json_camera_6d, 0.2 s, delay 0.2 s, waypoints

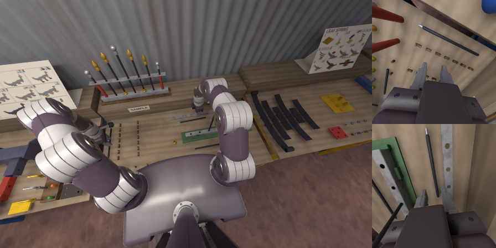R 85 -84 960, 0 49 87, -23 -85 48, 35. L -495 113 807, 1 49 87, -43 -79 44, 35. Base. Camera 906, 0 -48 -88
{"right": {"position": [0.085, -0.084, 0.960], "rotation": [-0.973, 0.202, -0.112, -0.232, -0.847, 0.479], "gripper": 0.035}, "left": {"position": [-0.495, 0.113, 0.807], "rotation": [-0.905, 0.376, -0.200, -0.425, -0.790, 0.442], "gripper": 0.035}, "base": [0.000, 0.000, 0.000]}

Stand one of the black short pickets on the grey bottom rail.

{"right": {"position": [0.084, -0.083, 0.960], "rotation": [-0.973, 0.202, -0.112, -0.232, -0.846, 0.480], "gripper": 0.035}, "left": {"position": [-0.519, 0.115, 0.819], "rotation": [-0.735, 0.596, -0.324, -0.678, -0.646, 0.350], "gripper": 0.035}, "base": [0.000, 0.000, 0.000]}
